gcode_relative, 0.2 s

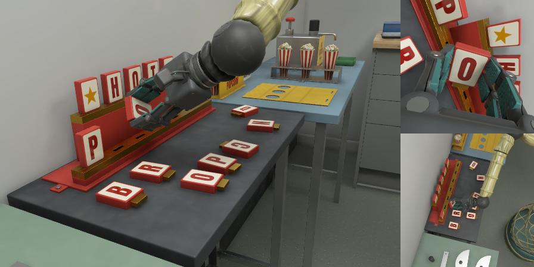R 757 330 121, 83 16 -54, 55 -42 72, 49. Camera 254 782 320, 59 -73 -35, -78 -62 -2

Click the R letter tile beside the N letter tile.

G91 G1 X6.9 Y4.4 Z-2.8 A7.4 B-0.9 C-4.0 S39.1
